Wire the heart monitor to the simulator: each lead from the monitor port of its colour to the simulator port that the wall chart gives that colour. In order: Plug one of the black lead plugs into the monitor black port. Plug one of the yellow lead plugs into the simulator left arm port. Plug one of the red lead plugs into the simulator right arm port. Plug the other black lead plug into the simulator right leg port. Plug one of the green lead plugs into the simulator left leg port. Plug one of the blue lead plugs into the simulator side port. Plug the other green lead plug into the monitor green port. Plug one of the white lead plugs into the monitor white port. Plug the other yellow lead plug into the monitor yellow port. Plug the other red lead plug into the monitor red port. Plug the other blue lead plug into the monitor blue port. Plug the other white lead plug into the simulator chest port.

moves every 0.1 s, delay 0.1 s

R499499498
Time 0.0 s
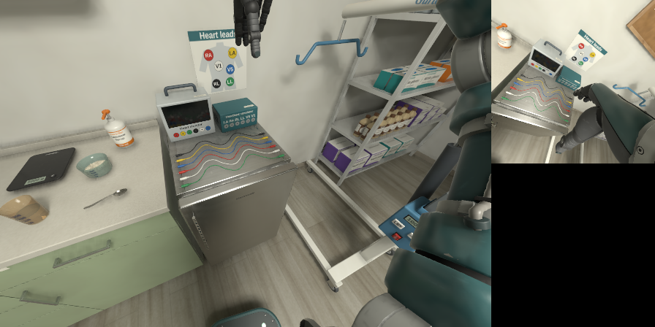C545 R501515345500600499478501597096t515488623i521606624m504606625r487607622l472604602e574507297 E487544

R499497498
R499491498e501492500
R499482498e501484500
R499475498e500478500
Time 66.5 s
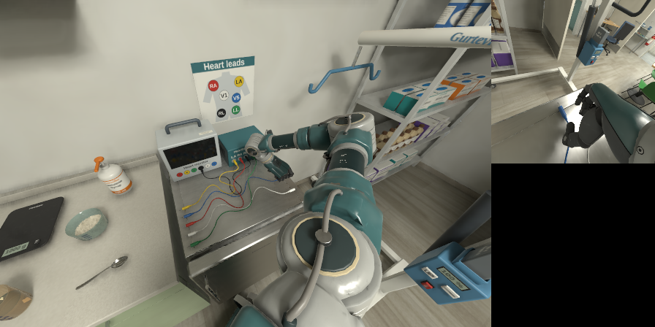C545 R540646376511597522589500454023t516521606i516574607m506543574r490540566l479539560e566560332 E447544

R517527506t501504500i501495500
R507522502t501502500i501495500
R501513499i501495500
Rt500501500i500495500
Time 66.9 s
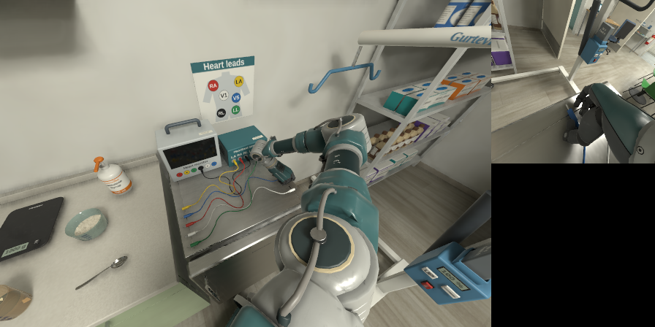C545 R546657378512597521588500453015t517526606i517567608m506543574r490540566l479539560e564562333 E447544

Rt500502500i500495500
Rt500503500i500495500
Rt500504500i501495500
Rt500504500i501494500
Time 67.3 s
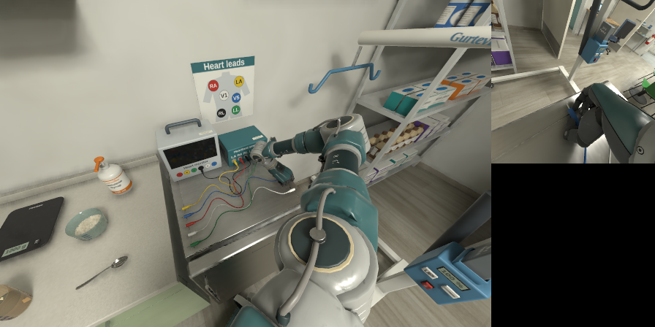C545 R546657379512597521588500453010t517528607i518562608m506543574r490540566l479539560e563562334 E447544

Rt500504500i501494500
Rt500503500i500494500
Rt500500499i500499499
Rt501506496i501493495m500501499r500500499l500500499
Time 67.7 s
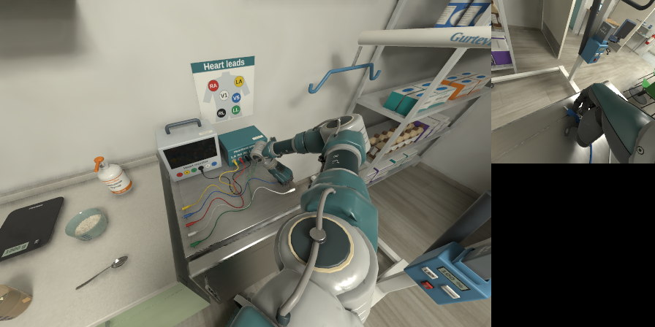C545 R546657379512597521588500453003t517532607i518557609m506543574r490540566l479539560e563562334 E447544

Rt502514492i503486490m501500497r500500497l500500497
Rt503520489i504482487l501500497
Rt502518490i504484489m500500497r500500497
Rt502519490i504481488m500500497r500500497l501501498
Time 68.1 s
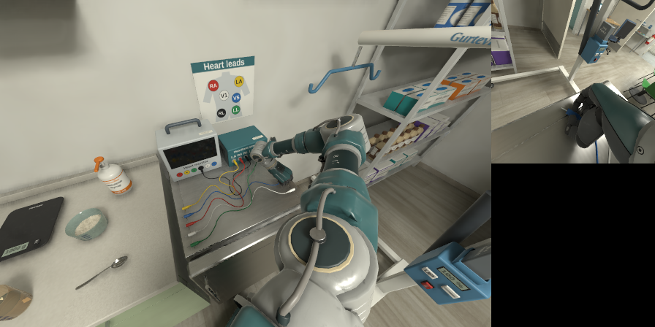C545 R546657379512597521588500453000t518535605i519555607m507543571r490540563l479539557e563562334 E447544

Rm500500497l501500498
Rt502519489i504481487m500500497r500500497l500500498
R500496499m500500497r500500497l500500498
R500487499
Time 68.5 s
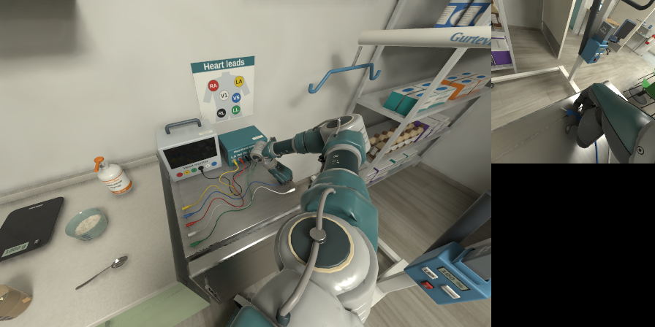C545 R546657379512597521588500453000t518535606i519554608m507543567r490540560l479540554e563562334 E447544

R499479499500498501500i504481485m500500497r500501497l500501498
R497475501500492503500
R495476503500486505500
R493480505500484506500m500501498r499501499l500501499
